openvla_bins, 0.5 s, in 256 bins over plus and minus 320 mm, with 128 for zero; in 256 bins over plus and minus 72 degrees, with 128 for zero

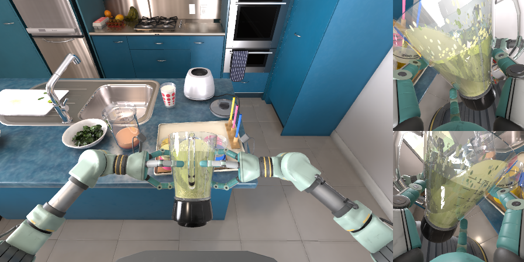R 41 115 592, -97 6 25, 26 31 91, 119, tips 0 -74 146, 54 45 145, -43 40 145. L -62 116 596, 98 9 18, 20 -32 -93, 120, tips 0 75 146, 49 -47 145, -44 -41 145. Base. Head 0 43. Camera 644, 0 -73 -69

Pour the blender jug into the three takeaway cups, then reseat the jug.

128 129 129 132 128 128 187 128 128 128 128 128 128 128 128 128 128 129 129 132 128 128 188 128 128 128 128 128 128 128 128 128 128 128 128 128 128
